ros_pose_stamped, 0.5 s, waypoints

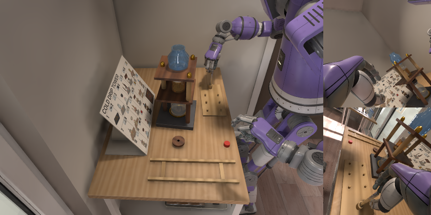R 251 -273 139, 0 0 -100, 57 82 0, 24, tips 15 28 124, 23 66 125, 6 66 125, -10 40 67. L 234 282 272, 58 -53 -62, -45 42 -78, 34, tips 15 -22 124, 23 -71 126, 6 -71 125, -10 -40 65. Base. Camera 425 774 827, 8 -73 -68, -100 -6 -5
right_pose: {position: {x: 0.2512, y: -0.2729, z: 0.1394}, orientation: {x: -0.300, y: -0.954, z: 0.001, w: 0.001}}
right_gripper: {position: 0.0236}
right_thumb: {thumb_x: 0.0151, thumb_y: 0.0277, thumb_z: 0.1242}
right_index: {index_x: 0.0234, index_y: 0.0664, index_z: 0.1253}
right_middle: {middle_x: 0.0065, middle_y: 0.0662, middle_z: 0.1252}
right_ring: {ring_x: -0.0100, ring_y: 0.0403, ring_z: 0.0666}
left_pose: {position: {x: 0.2341, y: 0.2824, z: 0.2720}, orientation: {x: -0.360, y: 0.825, z: -0.398, w: 0.178}}
left_gripper: {position: 0.0338}
left_thumb: {thumb_x: 0.0145, thumb_y: -0.0223, thumb_z: 0.1245}
left_index: {index_x: 0.0234, index_y: -0.0714, index_z: 0.1257}
left_middle: {middle_x: 0.0058, middle_y: -0.0708, middle_z: 0.1252}
left_ring: {ring_x: -0.0103, ring_y: -0.0398, ring_z: 0.0655}
base: {forward: 0.0000, left: 0.0000, turn_left: 0.000}

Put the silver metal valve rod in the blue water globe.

right_pose: {position: {x: 0.2511, y: -0.2729, z: 0.1393}, orientation: {x: -0.306, y: -0.952, z: 0.002, w: 0.004}}
right_gripper: {position: 0.0106}
right_thumb: {thumb_x: 0.0152, thumb_y: 0.0341, thumb_z: 0.1242}
right_index: {index_x: 0.0234, index_y: 0.0589, index_z: 0.1253}
right_middle: {middle_x: 0.0065, middle_y: 0.0578, middle_z: 0.1252}
right_ring: {ring_x: -0.0100, ring_y: 0.0403, ring_z: 0.0667}
left_pose: {position: {x: 0.2344, y: 0.2832, z: 0.2717}, orientation: {x: -0.360, y: 0.825, z: -0.398, w: 0.178}}
left_gripper: {position: 0.0337}
left_thumb: {thumb_x: 0.0147, thumb_y: -0.0220, thumb_z: 0.1245}
left_ring: {ring_x: -0.0099, ring_y: -0.0397, ring_z: 0.0649}
base: {forward: -0.0004, left: 0.0000, turn_left: 0.000}
